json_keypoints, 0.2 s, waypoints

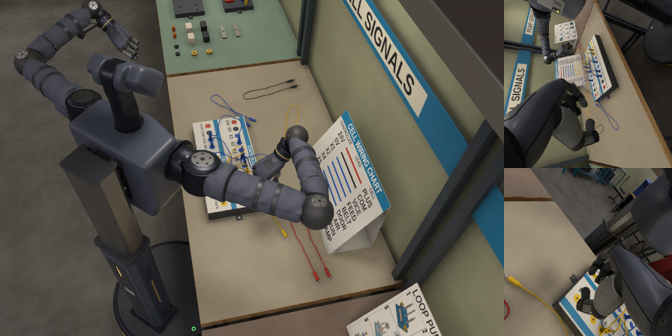R 272 -316 163, -5 8 -100, -92 39 8, 13, tips 18 27 106, 17 67 108, 6 43 74, -10 40 66, -22 40 59. L 458 400 291, 47 -31 -82, 51 86 -3, 13, tips 18 -28 107, 17 -67 108, 6 -43 75, -10 -40 66, -22 -39 60. Base. Camera -479 -737 1385, 52 33 -79, 54 -84 1
{"right": {"points": [277.7, -325.0, 282.7, 286.9, -322.2, 161.9, 256.3, -309.1, 164.5], "thumb": [17.8, 26.8, 106.4], "index": [17.2, 66.9, 107.8], "middle": [6.2, 43.3, 74.5], "ring": [-10.2, 40.0, 65.8], "little": [-21.8, 39.6, 59.4]}, "left": {"points": [401.7, 437.6, 389.9, 466.7, 414.4, 290.4, 450.1, 386.3, 291.5], "thumb": [17.5, -27.5, 106.6], "index": [17.2, -67.2, 108.1], "middle": [6.0, -43.1, 74.6], "ring": [-9.8, -40.2, 65.9], "little": [-21.6, -38.8, 59.7]}, "base": [0.0, 0.0, 0.000]}

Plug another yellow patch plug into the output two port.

{"right": {"points": [285.4, -341.2, 258.2, 285.4, -368.0, 140.0, 255.2, -353.0, 141.4], "thumb": [17.6, 26.3, 106.5], "index": [16.8, 67.2, 107.8], "middle": [6.2, 43.4, 75.3], "ring": [-10.3, 39.9, 65.7], "little": [-21.5, 39.6, 59.1]}, "left": {"points": [401.7, 437.5, 389.9, 466.7, 414.4, 290.3, 450.1, 386.3, 291.4], "thumb": [17.5, -27.6, 106.6], "index": [17.1, -67.0, 108.0], "middle": [5.9, -43.1, 74.7], "ring": [-9.8, -40.2, 65.7], "little": [-21.1, -39.7, 58.9]}}
